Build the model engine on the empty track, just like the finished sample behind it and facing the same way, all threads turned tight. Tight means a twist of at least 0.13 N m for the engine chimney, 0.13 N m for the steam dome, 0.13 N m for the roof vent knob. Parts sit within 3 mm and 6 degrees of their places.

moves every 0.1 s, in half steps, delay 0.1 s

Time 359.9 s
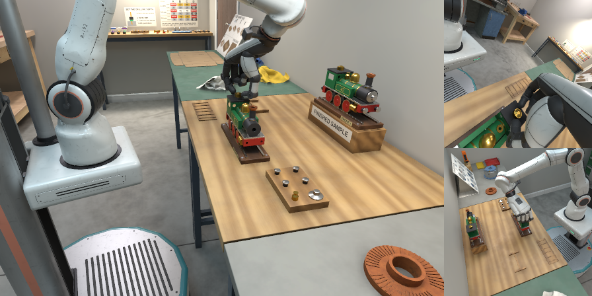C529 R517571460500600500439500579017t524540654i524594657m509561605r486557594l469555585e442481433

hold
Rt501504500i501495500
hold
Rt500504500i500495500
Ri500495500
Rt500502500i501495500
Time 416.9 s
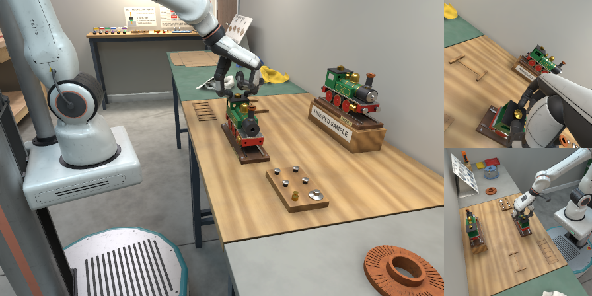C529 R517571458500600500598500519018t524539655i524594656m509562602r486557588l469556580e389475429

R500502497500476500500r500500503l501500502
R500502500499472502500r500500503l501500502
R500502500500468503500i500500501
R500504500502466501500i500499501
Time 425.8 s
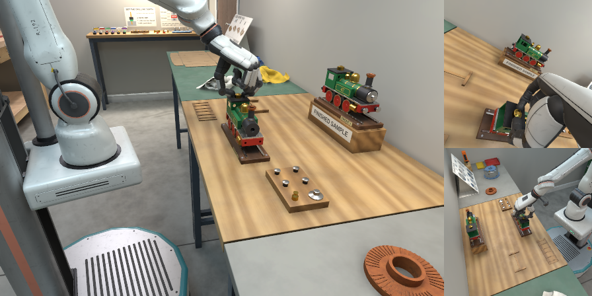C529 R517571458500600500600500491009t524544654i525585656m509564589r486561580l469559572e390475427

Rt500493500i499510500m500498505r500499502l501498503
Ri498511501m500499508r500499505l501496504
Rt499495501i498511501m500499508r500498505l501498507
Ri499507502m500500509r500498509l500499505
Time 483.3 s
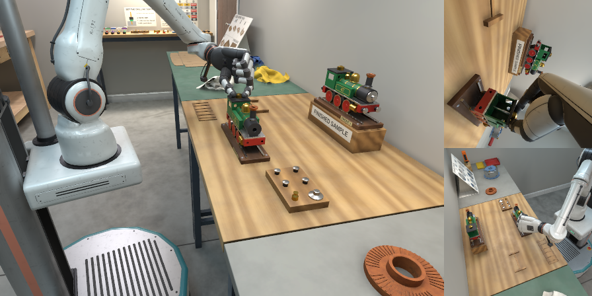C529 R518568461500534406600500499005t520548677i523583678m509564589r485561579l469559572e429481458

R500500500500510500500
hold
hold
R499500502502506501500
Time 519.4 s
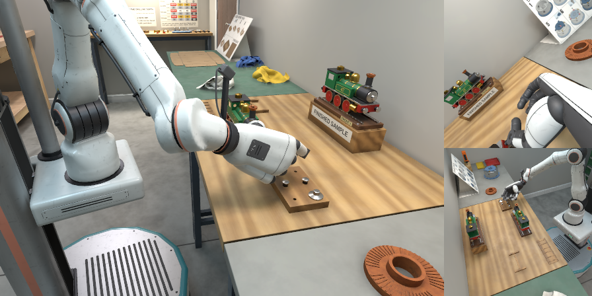C529 R537577399530538588587527458011t524544655i525590656m509562605r486557594l470555585e425491414

R503490484528520516500
R501494483528520513500
R500496484528518513500
R500498484527518515500
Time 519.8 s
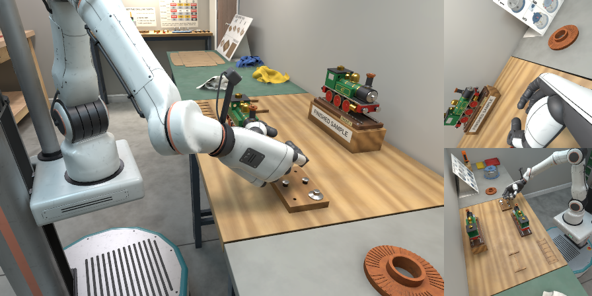C529 R538574395540522589575547454011t524544655i525590656m509562605r486557594l470555585e424491414

R502498486527518515500
R500496484527520515500
R500496484527520515500
R502496486527520515500
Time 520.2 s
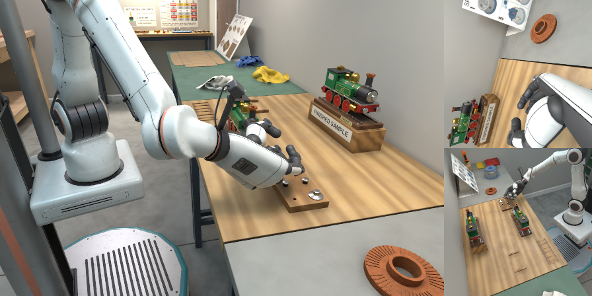C529 R539573391551509585563564456011t524544655i525590656m509562605r486557594l470555585e424491413

R502496486528518513500
R502496486528518513500
R500498487528518513500
R500496487528520513500
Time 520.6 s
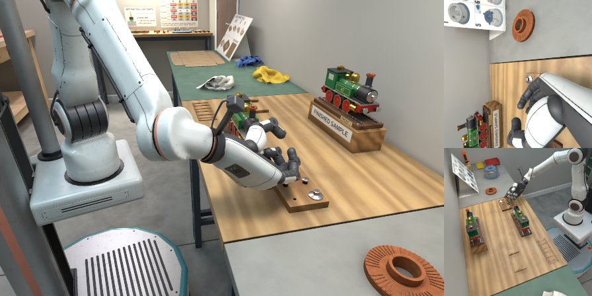C529 R541572387564495576547581465011t524544655i525590656m509562605r486557594l470555585e423491414

R500496487528520513500
R503494487530518514500
R502494488530518514500
R502494488528518513500
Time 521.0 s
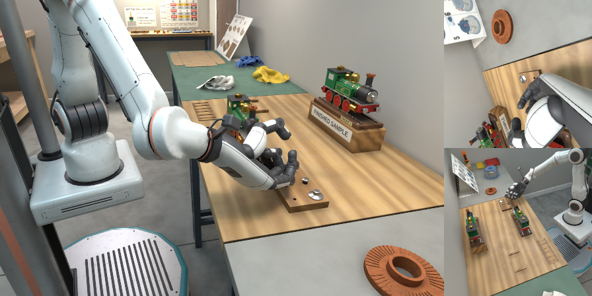C529 R542571384574488566536591477011t524544655i525590656m509562605r486557594l470555585e422491414

R500494487529518512500
R500496487529518512500
R502496488528518513500
R503494490528518513500
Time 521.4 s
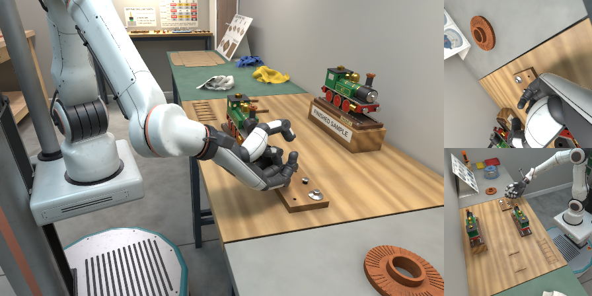C529 R542569380584482551524597494011t524544655i525590656m509562605r486557594l470555585e421490415

R503492490529518512500
R502492488529518512500
R502492488529518512500
R503492490529518512500
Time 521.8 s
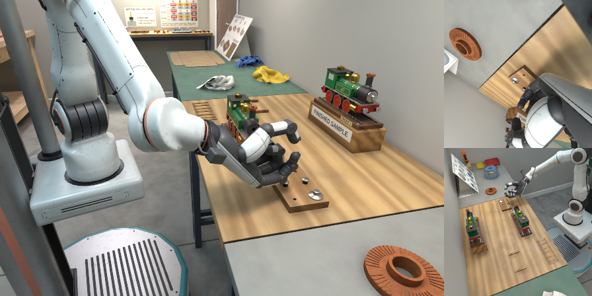C529 R544568376593481532515598516011t524544655i525590656m509562605r486557594l470555585e419490418

R505492488529518512500
R503492487529516512500
R502492488531516510500
R503492490531518510500
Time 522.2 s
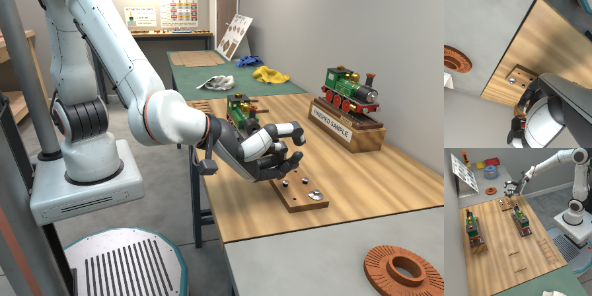C529 R545566372598483514510592537011t524544655i525590656m509562605r486557594l470555585e418489419

R505496488529518512500
R505498488529518512500
R505502488531518510500
R505506488529518509500
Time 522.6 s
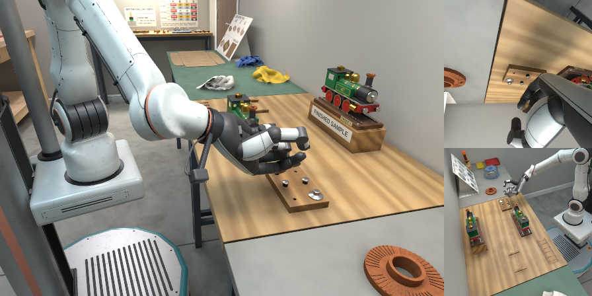C529 R546566369599490499509584554011t524544655i525590656m509562605r486557594l470555585e418489419

R505510488529516509500
R505510488531516510500
R504510485531518510500
R504512485531518510500
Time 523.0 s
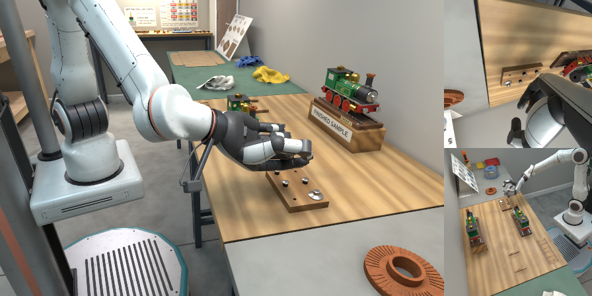C529 R547569365599499485512569571011t524544655i525590656m509562605r486557594l470555585e419489418

R505512488531516510500
R505510488531516510500
R506508487530518507500
R506510487530518507500
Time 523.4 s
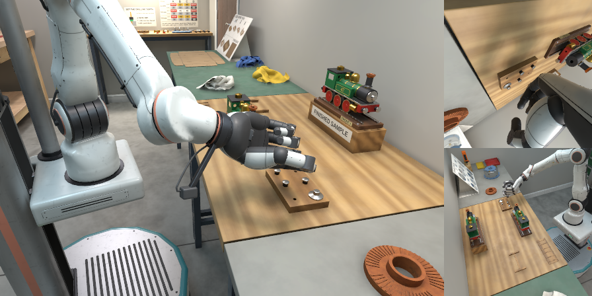C529 R548572361596512473517552584011t524544655i525590656m509562605r486557594l470555585e421490417

R504512485532518508500
R506510484532516508500
R506508484532516508500
R507510485532516508500
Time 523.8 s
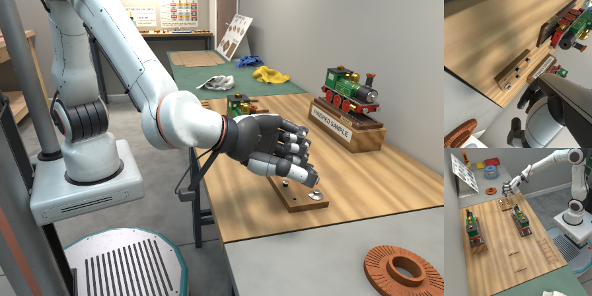C529 R550576357589527465527529592011t524544655i525590656m509562605r486557594l470555585e424491413

R507510485530518507500
R506510484530518507500
R504508485529516509500
R504508485528514507500
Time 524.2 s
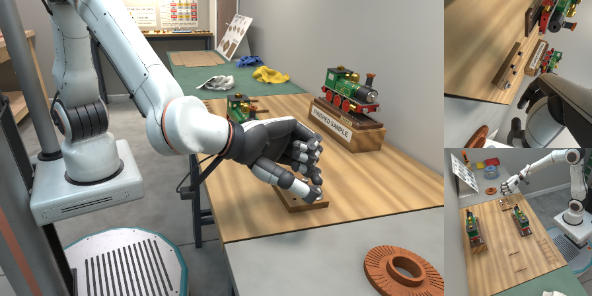C529 R551579353583540462537511592011t524544655i525590656m509562605r486557594l470555585e426492411

R505506488522512505500
R504504493516508503500
R503502497509506502500
R500500500
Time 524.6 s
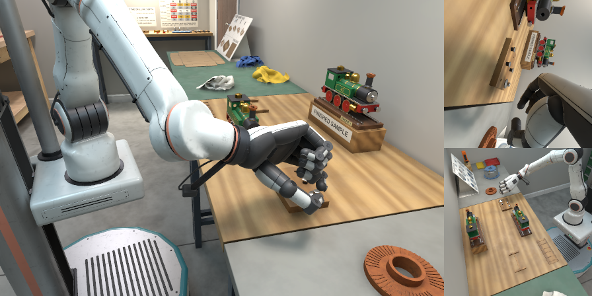C529 R552581351578550462544498590011t524544655i525590656m509562605r486557594l470555585e428493408

hold
hold
hold
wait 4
B501504500
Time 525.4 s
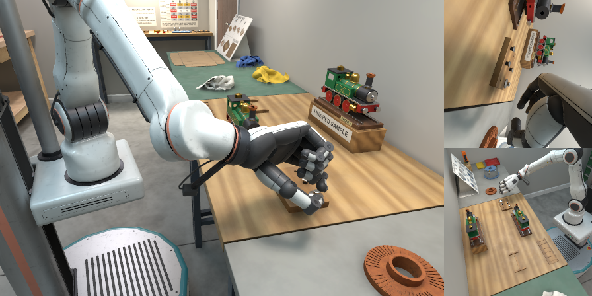C529 R552581351578550462545498589011t524544655i525590656m509562605r486557594l470555585e428493409

B503516500
B506532500
B508544500
R498496506 B509549500
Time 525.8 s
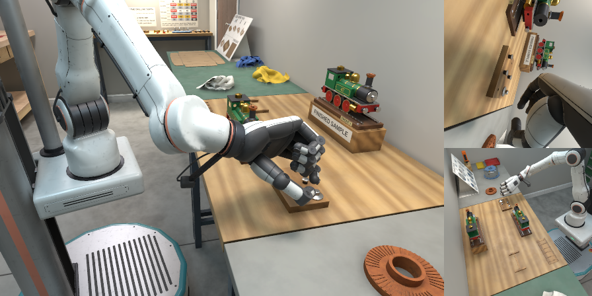C529 R549581360578550462544498590011t524544655i525590656m509562605r486557594l470555585e426493415

R499500502500500500500 B508547500
R500500500 B507539500
B504524500
hold
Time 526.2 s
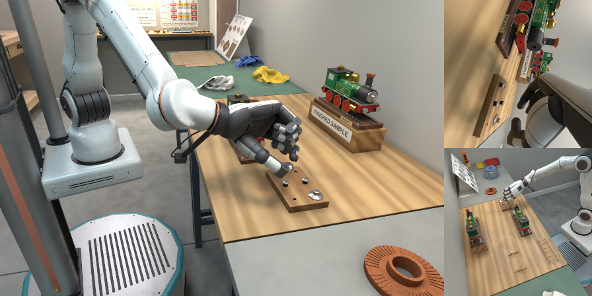C529 R544581380578549462545498590011t524544655i525590656m509562605r486557594l470555585e420493437

hold
hold
hold
hold
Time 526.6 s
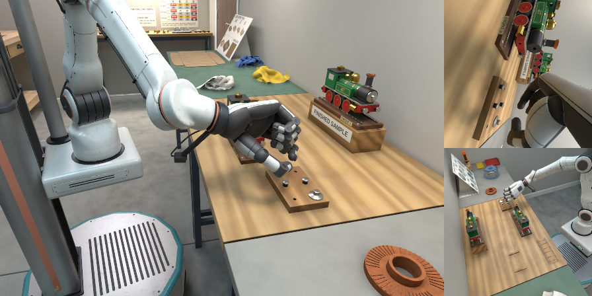C529 R544581379578550462544498590011t524544655i525590656m509562605r486557594l470555585e420493437

R499516504
R498536506
R498542506
R498534506
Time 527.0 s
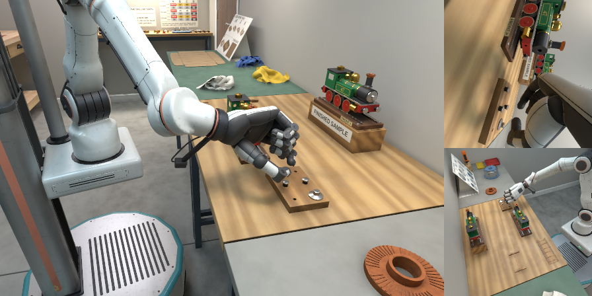C529 R544586380578550462544498590011t524544655i525590656m509562605r486557594l470555585e421494436

R497518503
hold
hold
hold
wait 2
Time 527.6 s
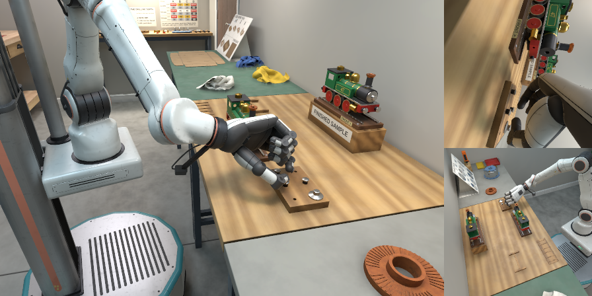C529 R544590380578550462544498590011t524544655i525590656m509562605r486557594l470555585e423495434

hold
R500498500
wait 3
R498512499498502499500
R497524497
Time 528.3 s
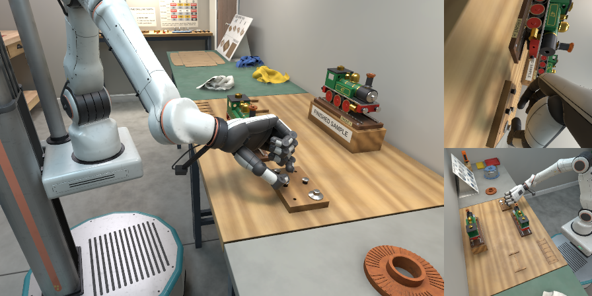C529 R544590380578550462544498590011t524544655i525590656m509562605r486557594l470555585e423495434

R498526499
R500516500
R499510502
hold
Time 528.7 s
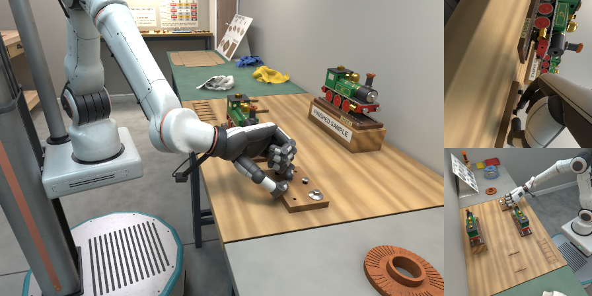C529 R544595379578549461545498589011t524544655i525590656m509562605r486557594l470555585e425496432

hold
hold
R499500502t502500500
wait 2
Rt501505500i500495500
hold
Ri500495500
Rt501503500i500495500
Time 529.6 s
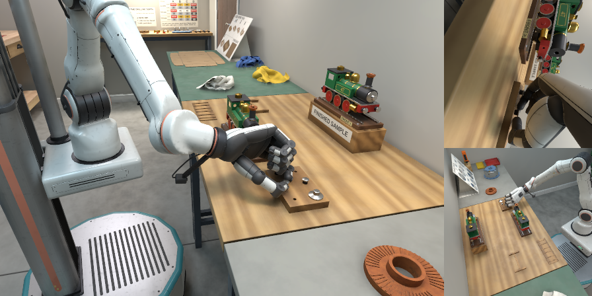C529 R543595379578549461545499589006t523547655i525587657m509562605r486557594l470555585e425496432

Ri500495500
Rt501503500i500495500
Rt501500499i500498499
Rm500500497r499500497l500501497
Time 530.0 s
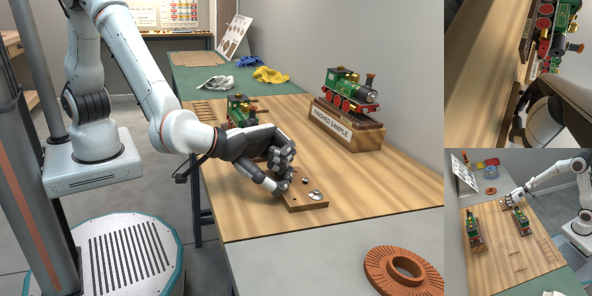C529 R543595379578549461545498589002t523549655i525583658m509562605r486557594l470555585e425496432

R499498502t501503499i501496498m500499495r500500496l500500496
R499488502m500500495r500500496l500500496
R499480502m500500496r500501496l500501497
R500476500
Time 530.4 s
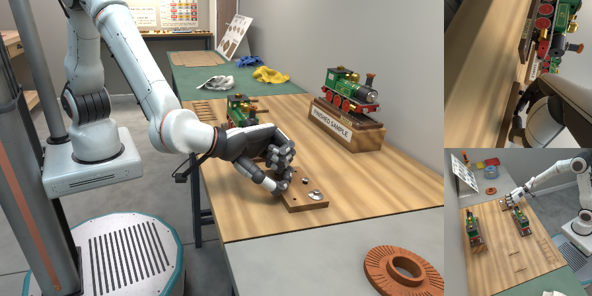C529 R543594379578549461545498589002t524549655i526582657m509562600r486557590l470556581e425496432

R499476502500498500500
R498474506499496502500
R496468515497488503500
R494460523498480506500
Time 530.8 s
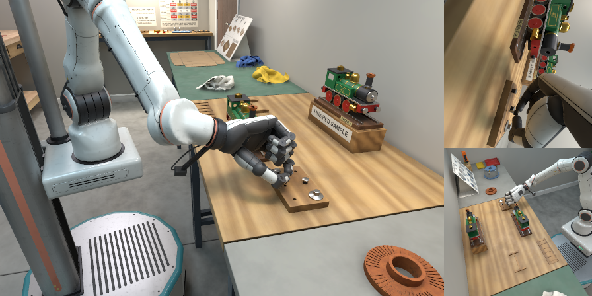C529 R543589380579550463543499590002t524549655i526582657m509562598r486558587l469557579e422494435

R490450531498472509500
R489442538497468510500
R488440539495466512500
R488440539495464512500
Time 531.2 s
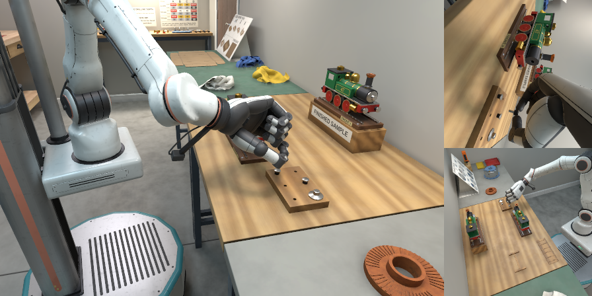C529 R541579387581553476526504596002t524549655i526582657m509562598r486558587l469557579e420493436

R491440539495464512500
R491440539497464513500
R487444541496464515500
R480452543496464515500
